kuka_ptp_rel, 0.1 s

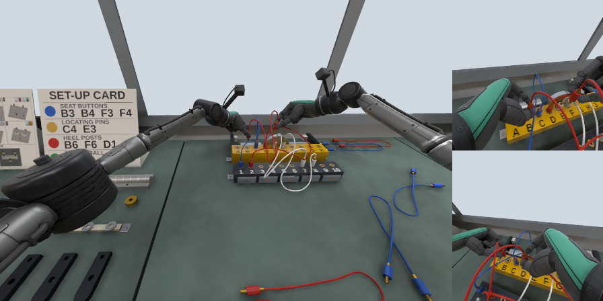R joints 91 46 -65 64 104 -54 22, 717 -219 174, 0 68 -73, 100 1 0, 2, tips 15 34 124, 16 59 126, 6 44 64, -10 42 57, -22 41 52. L joints 94 5 -75 47 76 -41 53, 736 -114 128, 0 -67 -74, -100 1 0, 2, tips 15 -35 124, 16 -59 125, 6 -46 63, -10 -43 56, -22 -41 51. Torso joints 172. Base. Camera 191 -5 431, 82 -4 -58, -4 -100 1

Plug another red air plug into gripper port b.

R: PTP_REL {A1 -0.72, A2 -0.12, A3 0.18, A4 -0.38, A5 0.33, A6 0.27, A7 -0.82}
R: GRIP(0.0)
L: PTP_REL {A1 -0.43, A2 -0.50, A3 0.07, A4 -1.00, A5 0.47, A6 0.31, A7 -1.13}
L: GRIP(0.2)
